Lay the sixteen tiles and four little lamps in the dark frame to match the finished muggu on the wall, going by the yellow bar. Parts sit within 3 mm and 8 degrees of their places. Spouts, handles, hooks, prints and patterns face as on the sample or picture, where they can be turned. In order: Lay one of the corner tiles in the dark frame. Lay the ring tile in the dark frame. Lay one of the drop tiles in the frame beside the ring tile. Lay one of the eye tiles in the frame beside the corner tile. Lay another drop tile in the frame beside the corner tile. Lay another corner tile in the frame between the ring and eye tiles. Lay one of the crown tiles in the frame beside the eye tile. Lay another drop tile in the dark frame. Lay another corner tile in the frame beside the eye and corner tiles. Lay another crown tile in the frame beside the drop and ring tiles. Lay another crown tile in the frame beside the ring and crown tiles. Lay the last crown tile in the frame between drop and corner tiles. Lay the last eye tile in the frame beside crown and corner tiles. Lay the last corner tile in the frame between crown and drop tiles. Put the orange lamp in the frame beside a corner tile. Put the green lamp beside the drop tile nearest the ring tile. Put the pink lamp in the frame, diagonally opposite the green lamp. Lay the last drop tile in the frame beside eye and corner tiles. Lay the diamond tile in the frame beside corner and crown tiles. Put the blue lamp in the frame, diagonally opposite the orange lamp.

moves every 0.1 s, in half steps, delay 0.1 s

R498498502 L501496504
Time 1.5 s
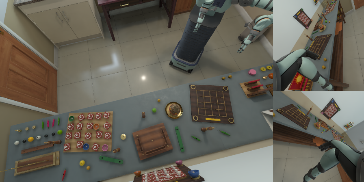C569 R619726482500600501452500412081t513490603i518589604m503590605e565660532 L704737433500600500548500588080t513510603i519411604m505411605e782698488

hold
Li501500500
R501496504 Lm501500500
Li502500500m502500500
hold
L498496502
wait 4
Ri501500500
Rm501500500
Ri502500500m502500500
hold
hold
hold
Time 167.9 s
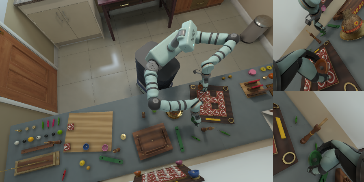C569 R602770289499600499532499405043t513507604i520563605m505563605e523714309 L617763357501600500480501598043t514490605i520434605m506434605e668708430

R540546526498516500500e568518510 L487574550
R522552515498514500500e545530505 L489576534
R507546507e527528502 L492562517502500500500
R501532504t499509500 L497544507
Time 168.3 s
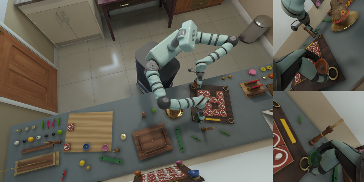C569 R610781293498600498521499402043t513507604i520563605m505563605e533718310 L615780367501600500480500598043t514490605i520434605m506434605e670718430

R498512502 L496520503
R496502503 L498504502t499491499m500504500
hold
hold
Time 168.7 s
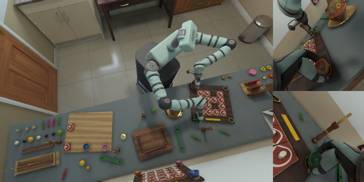C569 R610784293498600498521498402043t513507605i520563605m505563605e533719310 L615784367501600501480500598043t513490605i520434605m506433606e670720429

hold
hold
hold
hold
R498498502500502502500 L498500500497500496500
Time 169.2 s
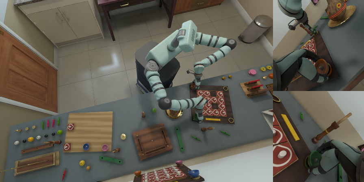C569 R610784293498600498521498402043t513507605i520563605m505563605e533719310 L615784367501600501480500598043t513489605i520434605m506433606e670720429

R500504500 L496504499
R500510500500500502500 L496508499500500498500
R498512502 L498512500
R498506502 L498508502
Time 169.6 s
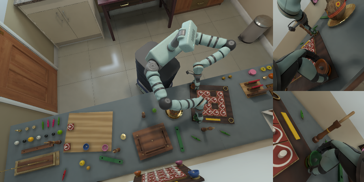C569 R610787293496600498520499402043t513507605i520563605m505563605e535721310 L615787366503600500480501598043t512490604i520434605m506434606e670722428

R498502502
hold
Rt501509500
hold
